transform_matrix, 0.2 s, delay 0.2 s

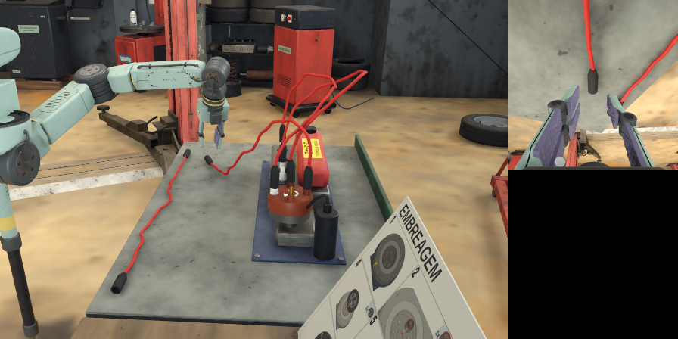R 656 376 82, -14 34 -93, -92 -39 0, 38. Base. Camera 869 -1044 573, -5 92 -38, 100 6 1
matrix: 0.360 -0.922 -0.143 0.656 -0.857 -0.388 0.341 0.376 -0.370 0.000 -0.929 0.082; gripper: 0.038
base: 0.000 0.000 0.000

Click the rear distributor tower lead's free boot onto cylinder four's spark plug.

matrix: 0.358 -0.922 -0.146 0.656 -0.856 -0.386 0.343 0.377 -0.373 0.003 -0.928 0.074
